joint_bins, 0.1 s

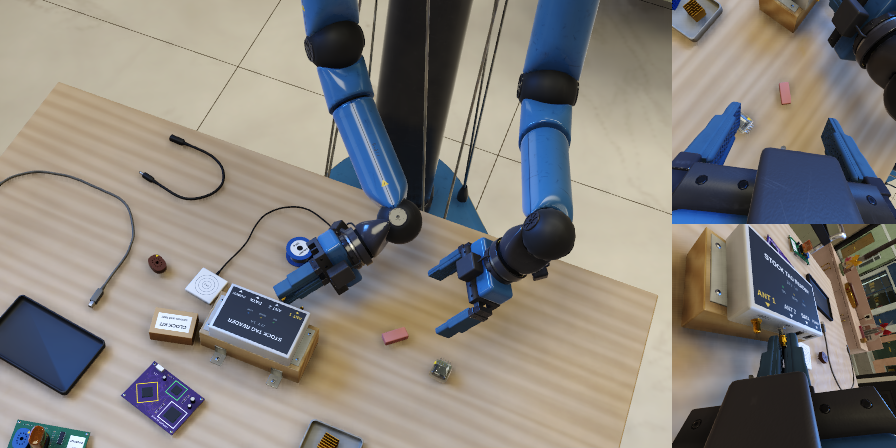R joints -34 16 56 -72 -80 38, 562 -138 59, 59 -73 -35, -9 -49 87, 8. L joints 3 15 89 34 -94 -73, 558 116 125, 15 -56 -82, -97 -25 0, 94. Torso joints 749. Base. Camera 1398 35 1495, -57 -7 -82, -19 98 5

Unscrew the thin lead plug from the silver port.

128 128 127 128 128 128 34 128 128 127 128 128 128 255 128 128 128 128
